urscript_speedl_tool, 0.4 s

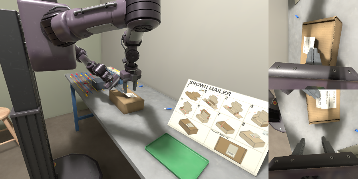R -5 310 740, 0 99 17, 85 -9 51, 50. L -60 385 886, 69 71 15, -62 68 -39, 0. Base. Camera 1303, 3 38 92, 100 -7 0

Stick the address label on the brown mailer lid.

speedl(in_tool([0.000, 0.000, 0.000, 0.00, 0.00, 0.00]), a=5) # right
rq_move(139) # right
speedl(in_tool([-0.005, 0.024, 0.019, 0.00, 0.00, 0.00]), a=5) # left
rq_move(254) # left
set_base([0.000, 0.000, 0.000])
